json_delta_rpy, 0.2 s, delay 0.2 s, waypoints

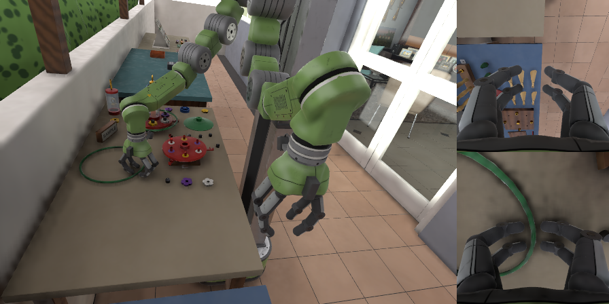R 448 167 -1, 0 0 -100, -89 46 0, 23, tips 18 -19 130, 18 19 130, -18 19 130, -18 -19 131. L 135 655 269, 0 0 -100, -100 3 0, 36, tips 18 26 146, 18 -26 146, -18 -26 146, -18 26 146. Base. Camera 333 938 611, -22 -81 -54, -97 18 13

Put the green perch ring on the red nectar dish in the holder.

{"right": {"position": {"x": 0.0, "y": 0.0, "z": -4.0}, "rotation": {"roll": 0.3, "pitch": 0.2, "yaw": -0.1}, "thumb": {"thumb_x": 0.0, "thumb_y": 2.0, "thumb_z": 0.0}, "index": {"index_x": 0.0, "index_y": -0.4, "index_z": 0.5}, "middle": {"middle_x": 0.0, "middle_y": -0.4, "middle_z": 0.5}, "ring": {"ring_x": 0.0, "ring_y": 1.4, "ring_z": 0.0}}, "left": {"position": {"x": -0.8, "y": 0.0, "z": 0.4}, "rotation": {"roll": 0.1, "pitch": 0.1, "yaw": 0.0}, "thumb": {"thumb_x": 0.0, "thumb_y": 0.1, "thumb_z": 0.0}, "index": {"index_x": 0.0, "index_y": 0.2, "index_z": 0.1}, "middle": {"middle_x": 0.0, "middle_y": 0.2, "middle_z": 0.1}, "ring": {"ring_x": 0.0, "ring_y": -0.2, "ring_z": 0.1}}, "base": {"forward": -0.1, "left": 0.1, "turn_left": 0.0}}
